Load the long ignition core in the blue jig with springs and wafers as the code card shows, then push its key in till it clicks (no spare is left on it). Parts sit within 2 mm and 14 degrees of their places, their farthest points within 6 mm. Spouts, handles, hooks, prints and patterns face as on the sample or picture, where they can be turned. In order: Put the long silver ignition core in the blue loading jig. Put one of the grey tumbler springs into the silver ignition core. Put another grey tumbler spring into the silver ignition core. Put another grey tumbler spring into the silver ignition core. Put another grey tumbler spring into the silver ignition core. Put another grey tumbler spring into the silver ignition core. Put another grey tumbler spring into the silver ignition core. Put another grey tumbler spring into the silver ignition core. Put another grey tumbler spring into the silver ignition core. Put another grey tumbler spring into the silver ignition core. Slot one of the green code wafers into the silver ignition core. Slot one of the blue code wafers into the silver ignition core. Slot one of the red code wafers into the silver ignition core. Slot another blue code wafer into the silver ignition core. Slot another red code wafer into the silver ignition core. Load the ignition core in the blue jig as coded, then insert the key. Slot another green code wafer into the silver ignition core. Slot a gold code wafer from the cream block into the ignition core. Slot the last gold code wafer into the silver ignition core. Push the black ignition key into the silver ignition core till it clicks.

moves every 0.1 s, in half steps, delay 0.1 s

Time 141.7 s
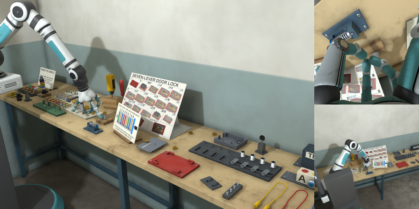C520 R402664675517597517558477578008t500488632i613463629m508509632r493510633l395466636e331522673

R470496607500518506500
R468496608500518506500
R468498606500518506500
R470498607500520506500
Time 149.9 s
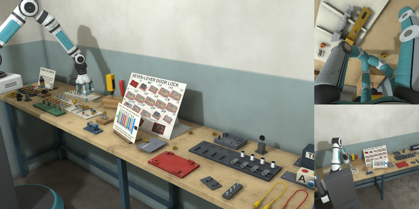C520 R380663750507600507591491542000t500495632i589471645m505505632r494505633l411471645e322520716

R523498393501478492500
R523500393501478492500
R522500392500480494500
R523498393500480494500m489489486r508491491
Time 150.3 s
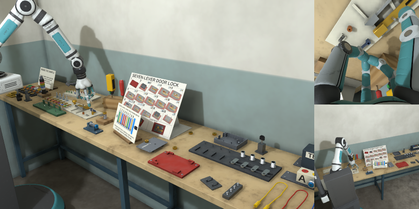C520 R386663724510599511581485557000t500495632i589471645m505506632r494505633l411471645e324517703

R523498395500478494500
R522498392501478492500
R522498392501480492500
R522498392500480494500
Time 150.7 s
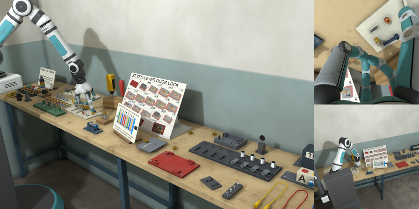C520 R391663704513598514571481567000t500495632i589471645m505506632r494505633l411471645e326517690

R523500395500482494500
R523502395500484494500m489488485r510490488
R523502395499484493500
R522504397499484493500
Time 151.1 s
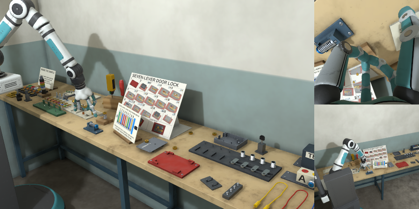C520 R397664678516597517560477577000t500495631i589471645m505506632r494505633l411471645e328519678

R518510406500488496500
R514518422500490496500
R511532451
R507542477499496497500
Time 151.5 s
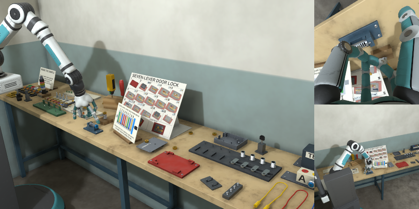C520 R400666661517597519552475582000t500495631i589471645m505506632r494505633l411471645e331524667

R504538495
R501528503
R500514504
hold
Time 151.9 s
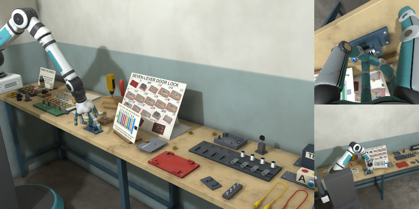C520 R402675658518597519550474583000t500495631i589471645m505506632r494505633l411471645e335530664

hold
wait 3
R497498503
hold
Rt500511491m488488484
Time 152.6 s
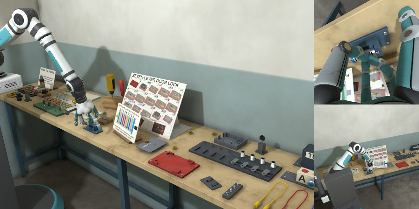C520 R402675658518597519550474583000t500495631i589471645m505506632r494505633l411471645e335530664

hold
hold
R500500500
R499504502
